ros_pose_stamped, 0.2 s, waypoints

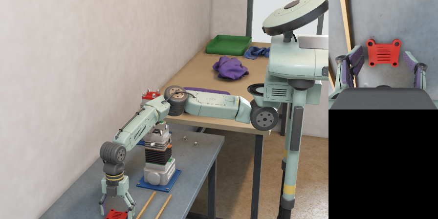R 704 443 20, 0 5 -100, 100 1 0, 92. Base. Camera 188 1638 992, 24 -88 -40, -97 -25 -3
pose: {position: {x: 0.7037, y: 0.4430, z: 0.0197}, orientation: {x: -0.705, y: -0.709, z: -0.017, w: 0.019}}
gripper: {position: 0.0919}
base: {forward: 0.0000, left: 0.0000, turn_left: 0.000}

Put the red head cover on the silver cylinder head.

pose: {position: {x: 0.7039, y: 0.4439, z: 0.0178}, orientation: {x: -0.705, y: -0.709, z: -0.017, w: 0.019}}
base: {forward: 0.0000, left: -0.0001, turn_left: 0.000}
